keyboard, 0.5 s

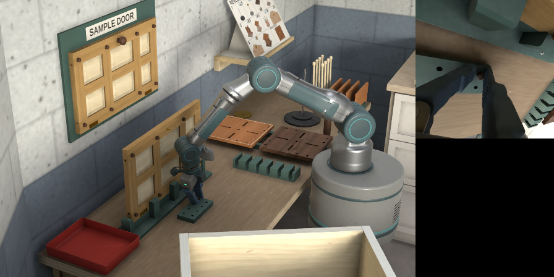R -40 1278 2172, 15 95 28, 45 -32 83, 20. Base. Camera 1310, 0 43 90, 100 0 0

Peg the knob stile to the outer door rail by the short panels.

> f1 x11
